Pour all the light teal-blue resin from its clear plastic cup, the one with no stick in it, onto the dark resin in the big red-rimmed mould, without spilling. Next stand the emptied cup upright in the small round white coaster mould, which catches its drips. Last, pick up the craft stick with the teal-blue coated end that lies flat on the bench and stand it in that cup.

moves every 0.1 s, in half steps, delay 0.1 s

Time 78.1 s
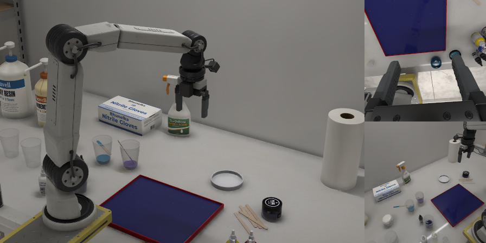C527 R509681619500600500586500449068

hold
R484508512496492502500
R460522532490480506500
R440534548486470508500
R434536554484466508500
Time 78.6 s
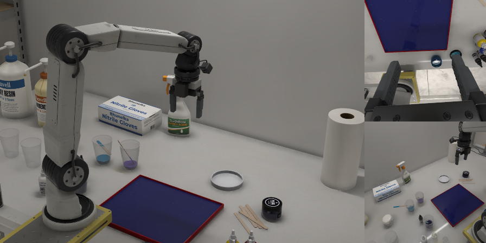C527 R503684624498600495590500457068

R434536556482466506500
R434536554482466506500
R434538554482466504500
R436536554482466504500
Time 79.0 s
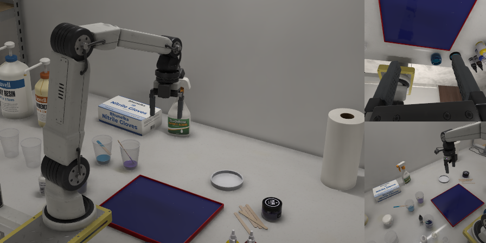C527 R489691635496598481598500481068

R436536554482466502500
R436536554482466500500
R436536556480466500500
R438536556480466500500
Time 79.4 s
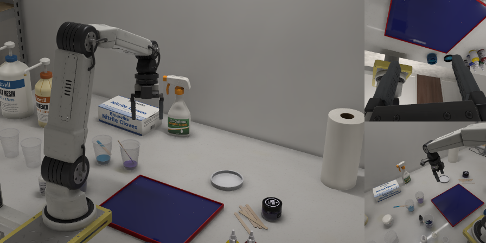C527 R475699647503594467600499506068

R438536556482466498500
R438536556482466496500
R438534556482466494500
R438534556484466494500
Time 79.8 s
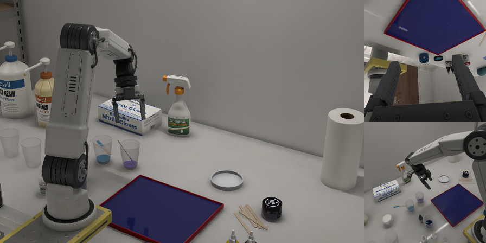C527 R462707658515589456595500531068

R438536556484466494500
R440536556484466492500
R440536558484466490500
R440534558484466490500
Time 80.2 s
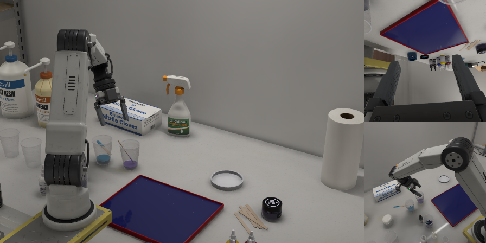C527 R449714670531582451584500554068

R440534558486466488500
R440536558486466488500
R440536558488466488500
R442534558488468486500
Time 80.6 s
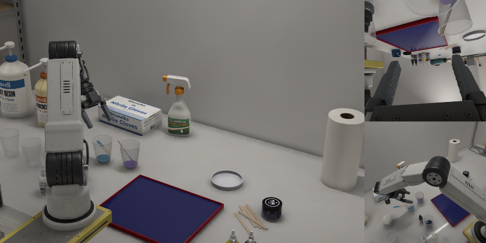C527 R436722683550573453568500573068

R448528552490472488500
R458524542492476490500
R474516528496484492500
R488508512
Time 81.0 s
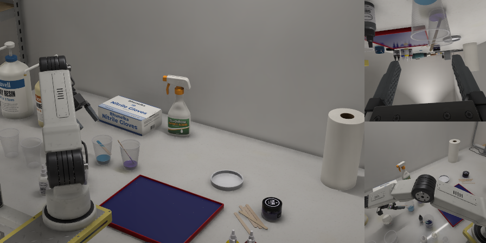C527 R425727692565565460553500585068

hold
hold
R508524498
R518550496
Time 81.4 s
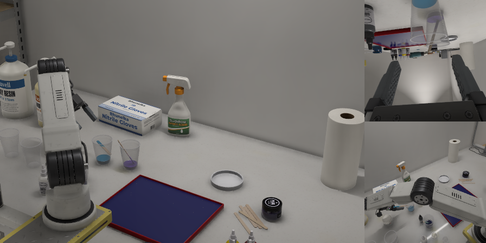C527 R425728693566564461551500586068

R528562492
R530560488
R532554484
R532544482
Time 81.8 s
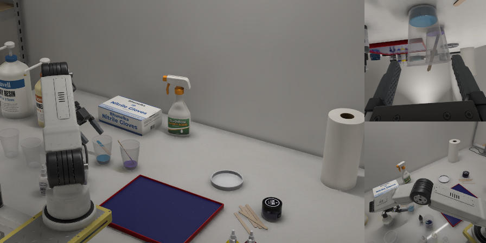C527 R430741691566564460552500586068

R530534484
R526526486
R520520488
R514514490
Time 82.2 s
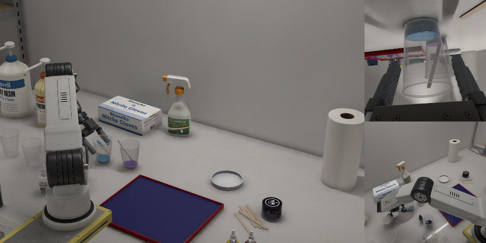C527 R436748688566564460552500586068

R508508494
hold
hold
R500500500500500502497
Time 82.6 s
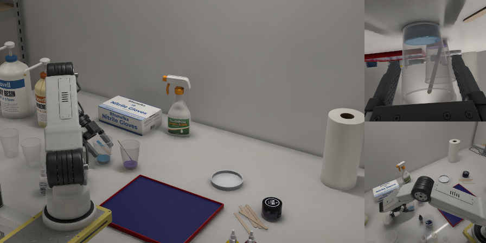C527 R438749687566564460552500586068

hold
R500500500500500500497
hold
R498500500500500500497
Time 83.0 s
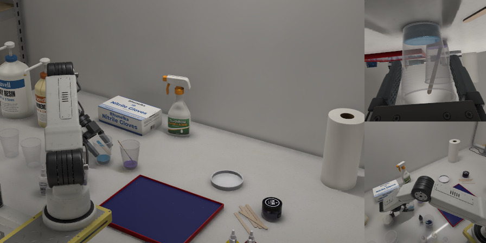C527 R438749687565564460552500586062

hold
R500500500500500500497
hold
R500496500
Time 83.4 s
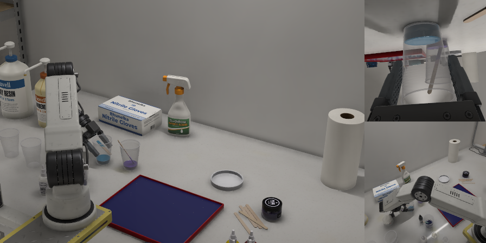C527 R438749687565565461552500586058

R500478500
R500456500
R500442500500500500497
R500442502500500500496
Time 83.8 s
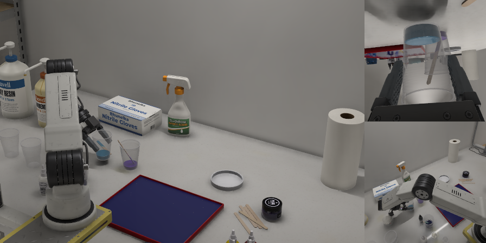C527 R438743687565564461552500586057

R500462500500500500508
hold
hold
hold
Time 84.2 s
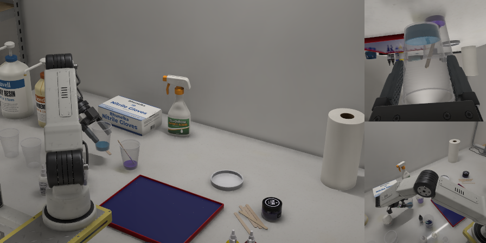C527 R438736687565565461552500586055

hold
hold
R504468494500502500500
R510434484500504500500
R518414466500506500500
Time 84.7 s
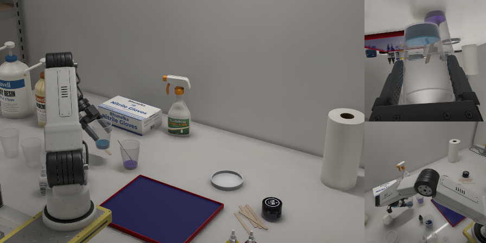C527 R438732686565565460552500585056

R528414450500506500500
R538424432500506500500
R545440420500506500500
R549458410498506500500
